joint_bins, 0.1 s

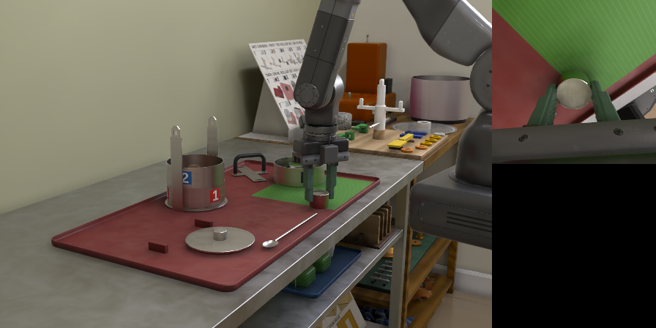R joints -17 50 114 0 16 43, 412 40 33, -1 0 -100, -45 -89 0, 40. Torso joints 481. Base. Camera -274 1073 406, 63 -73 -24, -76 -65 0

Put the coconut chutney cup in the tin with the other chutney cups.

128 126 128 128 129 128 83 128 128 128 128
